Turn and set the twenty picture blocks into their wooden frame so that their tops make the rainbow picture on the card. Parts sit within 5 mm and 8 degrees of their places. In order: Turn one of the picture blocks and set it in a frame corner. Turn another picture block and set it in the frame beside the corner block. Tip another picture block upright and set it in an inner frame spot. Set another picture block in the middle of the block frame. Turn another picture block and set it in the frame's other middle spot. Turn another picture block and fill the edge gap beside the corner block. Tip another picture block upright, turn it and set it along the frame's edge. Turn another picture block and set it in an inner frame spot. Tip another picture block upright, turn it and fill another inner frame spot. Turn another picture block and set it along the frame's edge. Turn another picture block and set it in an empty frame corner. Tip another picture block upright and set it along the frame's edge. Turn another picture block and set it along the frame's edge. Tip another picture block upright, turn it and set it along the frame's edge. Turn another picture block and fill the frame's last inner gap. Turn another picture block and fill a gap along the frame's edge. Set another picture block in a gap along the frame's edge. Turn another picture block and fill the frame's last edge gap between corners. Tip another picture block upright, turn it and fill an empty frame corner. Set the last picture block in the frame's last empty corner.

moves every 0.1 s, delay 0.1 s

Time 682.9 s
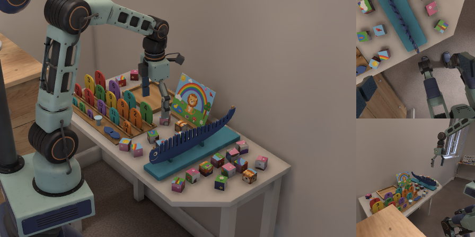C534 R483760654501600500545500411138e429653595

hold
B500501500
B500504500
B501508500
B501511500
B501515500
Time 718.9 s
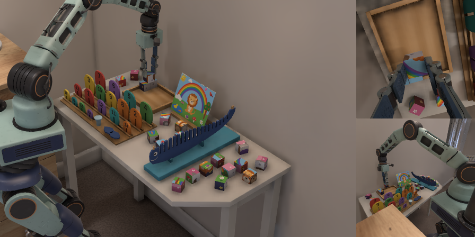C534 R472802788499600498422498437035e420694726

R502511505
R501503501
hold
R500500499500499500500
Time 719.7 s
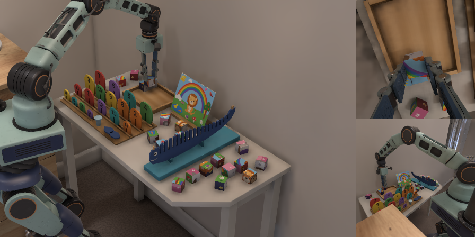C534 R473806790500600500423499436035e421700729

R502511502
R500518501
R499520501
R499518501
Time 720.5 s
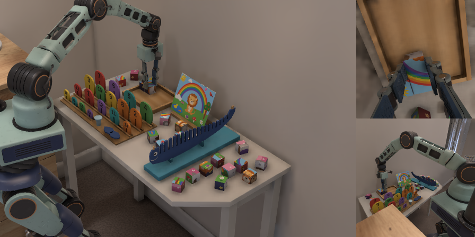C534 R473817791500600500424500435035e423706731

hold
R500500500500500500510
R500500500500500500509
hold
hold
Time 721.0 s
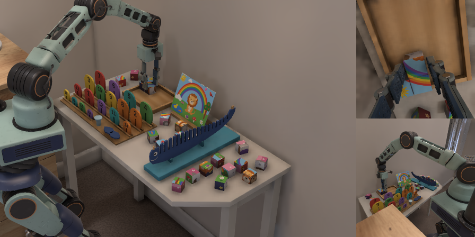C534 R473817792500600500424500435044e423706731

R501495498
R503486494
R510470484499500500500
R518453471499500499500
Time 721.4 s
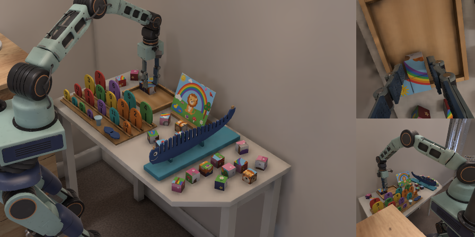C534 R474812790500600500424500435044e423704730

R525444460498500499500
R530440452498499499500
R532452450497499498500
R533469448497499498500
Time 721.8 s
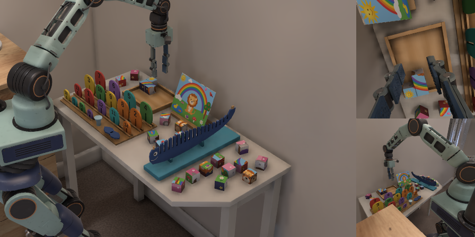C534 R485788772502600498424501435044e423688720

R532487449497499499500
R534496448497499499500
R533500448497499498500
R532501448497499498500
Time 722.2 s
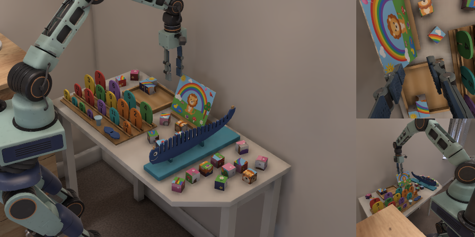C534 R500783749504600495425500434044e427681710

R532500449498499498500
R533500449498499498500
R532500449498500497500
R531501449497500497500
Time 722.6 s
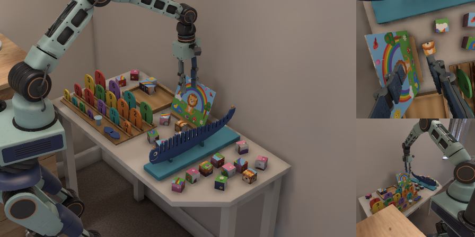C534 R514783727507599492426500433044e433680702

R532500448497499498500
R533501449498499498500
R533500449498499498500
R531500449498499498500
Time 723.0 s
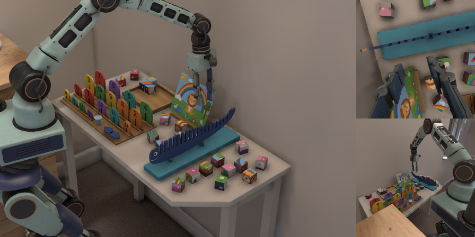C534 R528783704511599488427500432044e439681694

R532500449498499497500
R533501449498499497500
R532501449497499497500
R532501449
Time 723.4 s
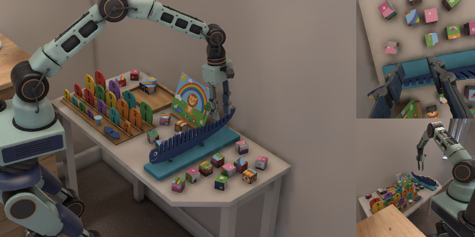C534 R541783682514598486428500431044e448686686

R533510448498499497500
R533527448498499497500
R531544452497499497500
R527557457
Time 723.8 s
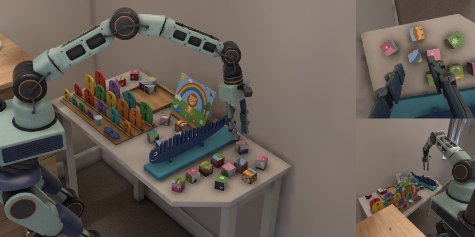C534 R555791659517597483429500430044e458696676

R521555467499500498500
R513538481499500498500
R506518493
R502507498
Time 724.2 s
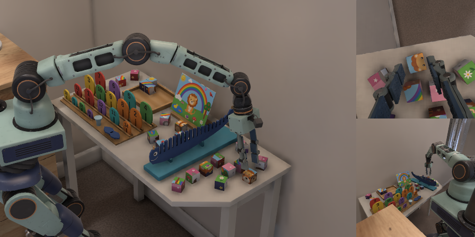C534 R563810647518596481429499430044e467714668

hold
hold
hold
hold
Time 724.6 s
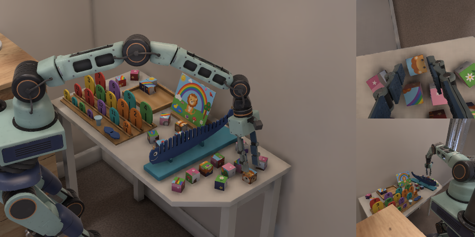C534 R563811647519596481429500430044e467715668

R500505500
R500511500
R501514500
R501513501
R500509500
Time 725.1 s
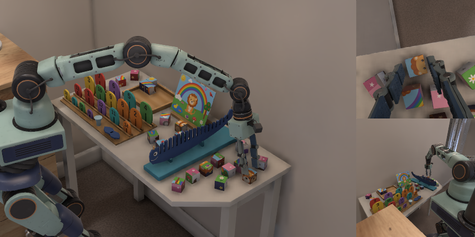C534 R563815647519596481429500430044e468718668

R500505500
R500502500
hold
R500500500500500500481
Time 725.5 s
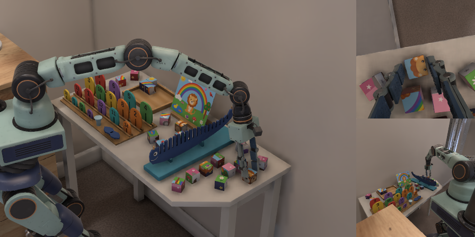C534 R563817647519596481429500430044e468719668

hold
hold
hold
hold
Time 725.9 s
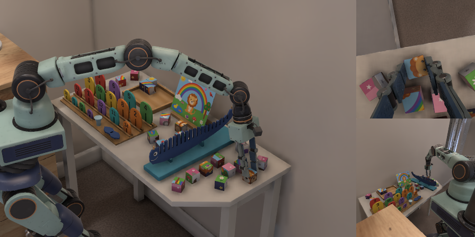C534 R563817647519596481429500430035e468719668

hold
hold
hold
R499489501
R498476503
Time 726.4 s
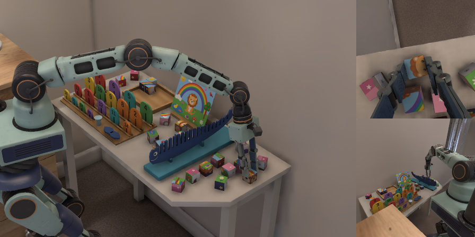C534 R563817647519596481429500430035e468719668

R492457513
R485443525500501500500
R475435539
R468437549
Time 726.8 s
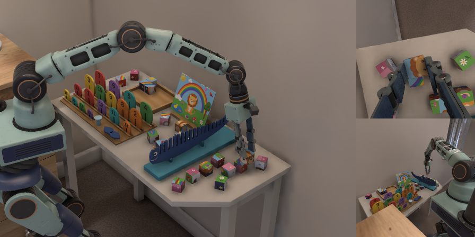C534 R559797654520596481428501430035e463705672

R466450554499501501500
R465465555499502501500
R465483556500502501500
R465495555
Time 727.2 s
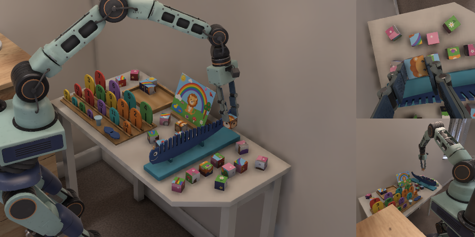C534 R544778677520596480427501431035e448686684

R465500556500501501500
R465500556
R466500555500501501500
R466500555
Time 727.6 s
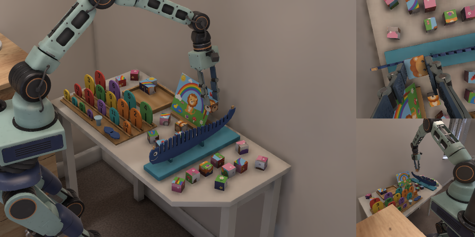C534 R529778701519596480427500432035e437679695

R465501555500501501500
R466500554500502500500
R466500555
R466500555
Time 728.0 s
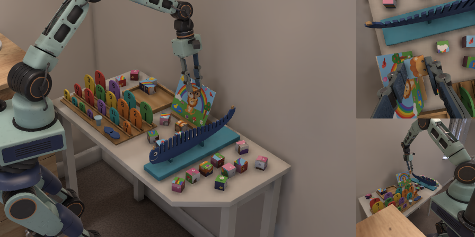C534 R514778725519596479425501434035e428678705

R466500554500501501500e486505518
R466500555e487508519
R466501554500501500500e487511521
R465503555
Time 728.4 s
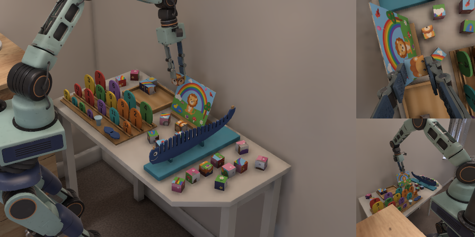C534 R499778749518596479424500435035e421680714

R466515555500501500500
R467530554
R470550550500501500500
R473561545501501500500
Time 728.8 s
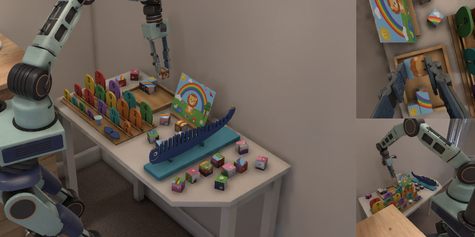C534 R485787773518596478423500436035e416690725

R481551531
R490531516
R497512505
hold
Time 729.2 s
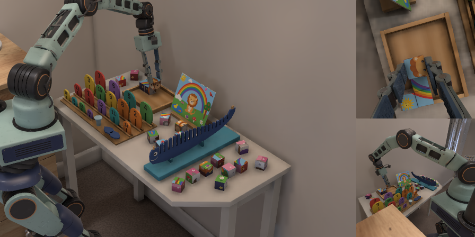C534 R477805784518596478423500437035e414705735

hold
hold
hold
R502502501
R503505502500499500500
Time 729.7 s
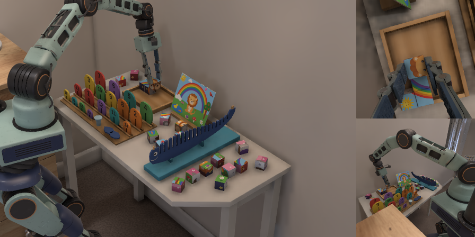C534 R477805784518596479423500436035e414705735

R502512502
R500518501
R499520501
R499519501
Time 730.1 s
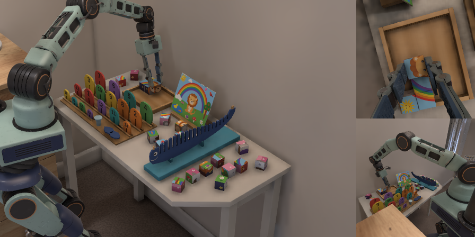C534 R478810785518596479423500436035e416708736

R499512501
R499506500
hold
hold
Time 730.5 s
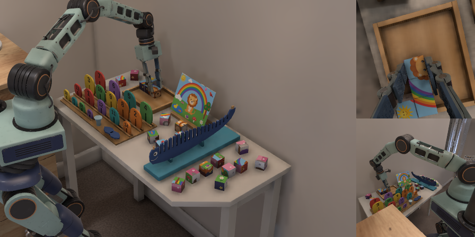C534 R478816785518596479423500436035e416711737

hold
R500500501500500500510
R500500501500500500509
R500500500
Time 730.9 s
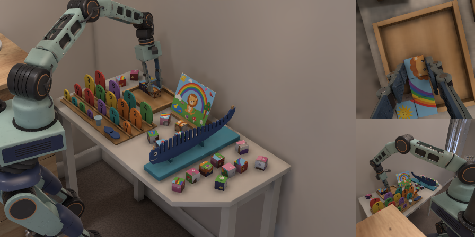C534 R478816786518596479423500436041e416712737

hold
R501498499
R502490496
R505479489501500501500
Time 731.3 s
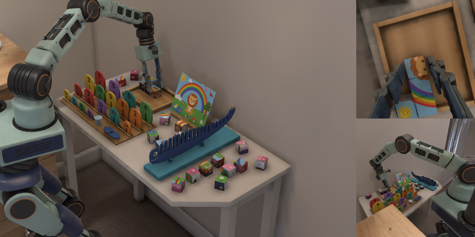C534 R478815785518596479423500436044e416711737

R511464474503499502500
R518456458504498503500
R523467447505498505500
R524486443505498506500
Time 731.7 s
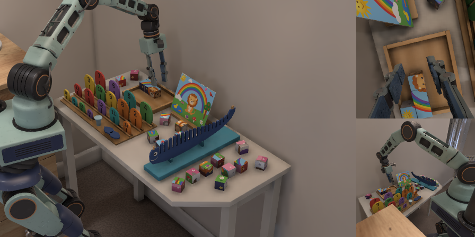C534 R484800772515598484425501434044e417696729

R525498442505499505500
R525499441505499505500
R526499440505498505500
R526502442505498505500
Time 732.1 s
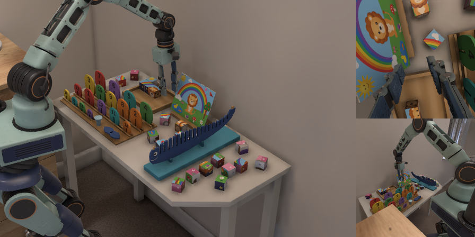C534 R495798746508599493426501432044e425683713

R523514447504498505500
R520525454503498505500
R514529469503499503500
R508525482
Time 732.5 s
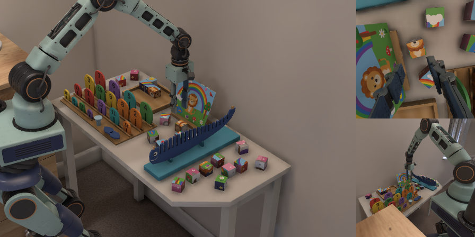C534 R504806724501600499428500430044e437682700

R502514494
R500505499
R500500500500500500500
hold
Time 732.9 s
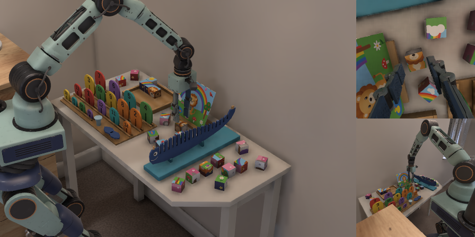C534 R505811721500600500428500430044e441685698

R501501500
R501506501
R500512500
R500516500
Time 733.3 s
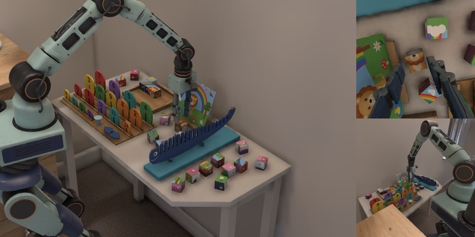C534 R506813721500600500428500430044e442686698

R500515500
R500510500
R500506500
hold
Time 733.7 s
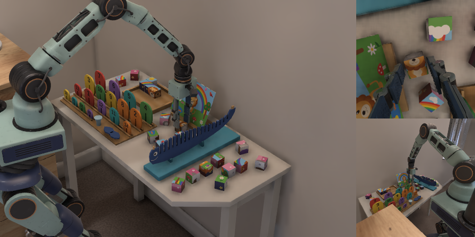C534 R506818721500600500428500430044e444689699

hold
R500499500500500500481
hold
R500500500
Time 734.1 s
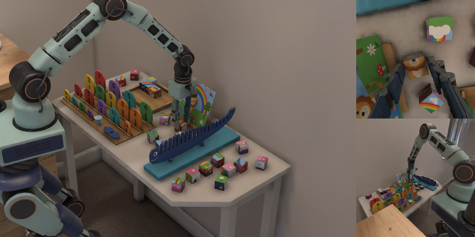C534 R506818721500600500428500430041e444690699

hold
hold
hold
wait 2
R498490504500497500500
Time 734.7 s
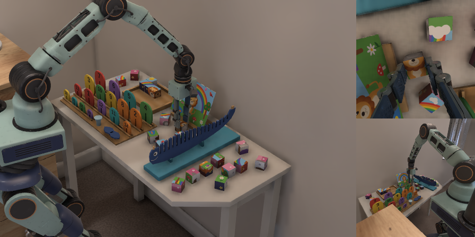C534 R506818721500600500428500430035e444690699

R494479510500492500500
R486468523500483500500
R477465536500473500500
R471475546500465500500
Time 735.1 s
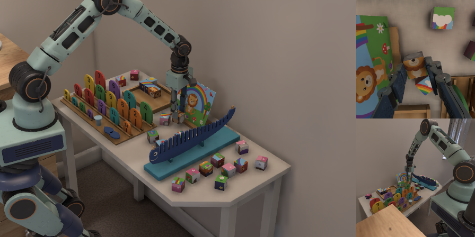C534 R501808728500600500443500418035e440685699

R469490550500462501500
R469499553500461501500
R468501552500461500500
R467500553501460500500
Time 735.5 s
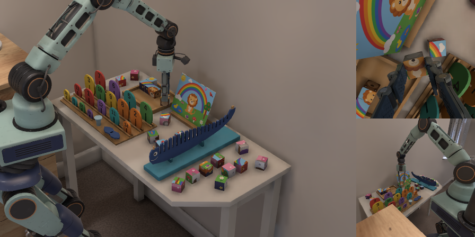C534 R488804750500600499496499400035e434682704

R468500552501461501500
R471500547501464501500
R475501541501469500500
R483503528501479500500
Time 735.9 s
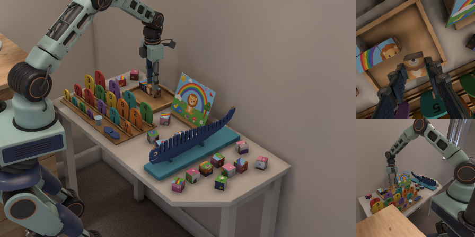C534 R475804772500600500551500414035e431686711

R491506515501489500500
R497506505
hold
R500500500500500500500
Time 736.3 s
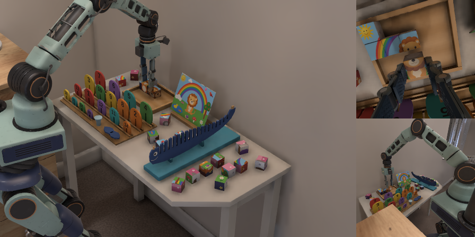C534 R471806778500600500563500423035e430690715

hold
hold
R500503500
R501507501
R501513501
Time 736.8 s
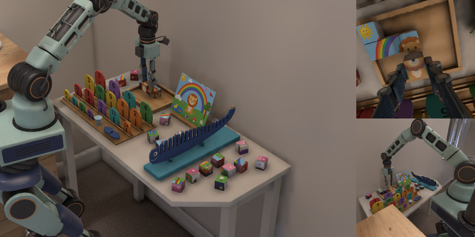C534 R471807778500600500563500423035e431690715

R501518501
R501520501
R502518501
R501512501
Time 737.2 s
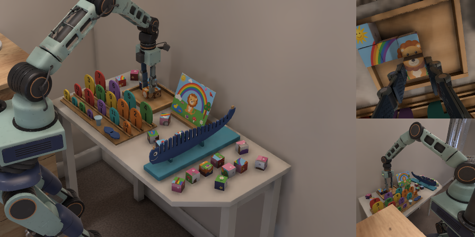C534 R472814778500600500563500423035e432694717

R500506500
hold
hold
hold
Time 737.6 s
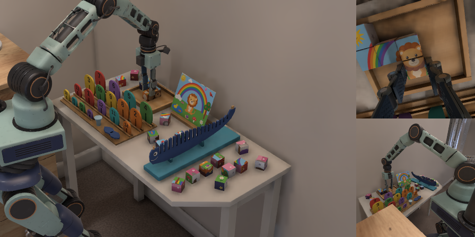C534 R472817779500600500563500423035e433696718

R501500500500500500510
R500500500500500500509
R500500500
hold
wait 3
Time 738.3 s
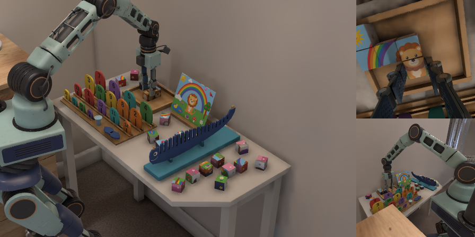C534 R472817779500600500563500423041e433696718

hold
R500498500
R500491500
R501483497500501500500
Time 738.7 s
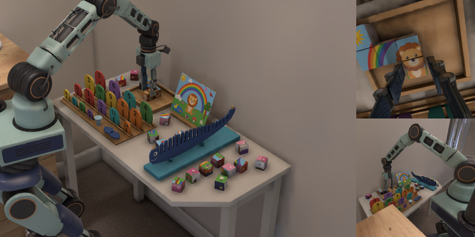C534 R472816779500600500563500423044e433696718

R505485487500508500500
R511492475500516500500
R517498460499524500500
R521499448499531500500e506483477
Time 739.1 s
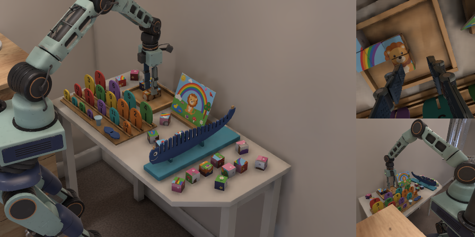C534 R475811771500600500550500413044e432691715

R523499442500535500500
R523500442500536500500
R521500447499533500500
R519500453499529500500
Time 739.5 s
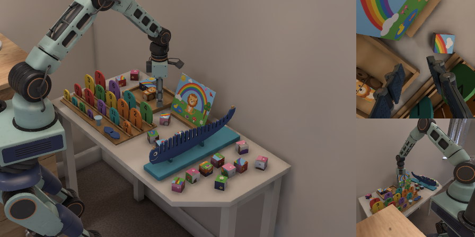C534 R485811746500600500500500400044e434683705

R513499468499519500500
R507500483499510500500
R502500495
R501500499500501500500
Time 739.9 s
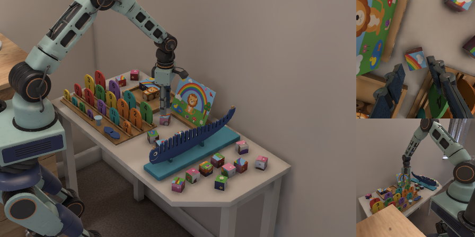C534 R490811734500600500475500403044e435681700

R500500500
hold
R500501500
R500506501
R500511501
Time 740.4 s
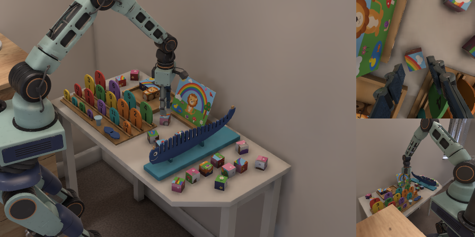C534 R490811734500600500475500403044e436681700

R500513500
R500512500
R501509500500501500500
R500505500
